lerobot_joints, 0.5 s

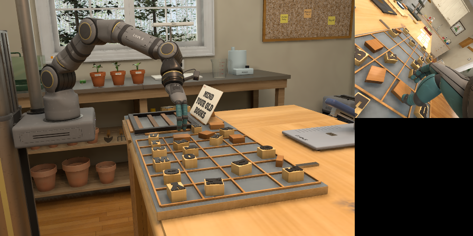R joints 42 45 -3 67 -36 50 72, 425 -462 67, 0 0 -100, -12 -99 0, 41, tips 13 13 104, 18 66 105, 3 67 105. Torso joints 533. Base. Camera 222 -1319 297, 21 95 -23, 97 -23 -4
{"j1.pos": 42.4, "j2.pos": 44.7, "j3.pos": -2.9, "j4.pos": 66.6, "j5.pos": -35.9, "j6.pos": 50.2, "j7.pos": 71.9, "grip.pos": 51, "thumb_x.pos": 12.9, "thumb_y.pos": 12.7, "thumb_z.pos": 104.1, "index_x.pos": 17.7, "index_y.pos": 66.1, "index_z.pos": 105.1, "middle_x.pos": 3.4, "middle_y.pos": 66.9, "middle_z.pos": 104.8, "t1.pos": 533.0, "forward.pos": 0.0, "left.pos": 0.0, "turn_left.pos": 0.0}

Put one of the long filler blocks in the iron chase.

{"j1.pos": 41.5, "j2.pos": 47.4, "j3.pos": -4.3, "j4.pos": 68.4, "j5.pos": -36.8, "j6.pos": 46.5, "j7.pos": 75.0, "grip.pos": 51, "thumb_x.pos": 13.2, "thumb_y.pos": 12.3, "thumb_z.pos": 103.9, "index_x.pos": 17.7, "index_y.pos": 66.3, "index_z.pos": 105.1, "middle_x.pos": 3.4, "middle_y.pos": 67.1, "middle_z.pos": 104.9, "t1.pos": 533.0, "forward.pos": 0.0, "left.pos": 0.0, "turn_left.pos": 0.0}
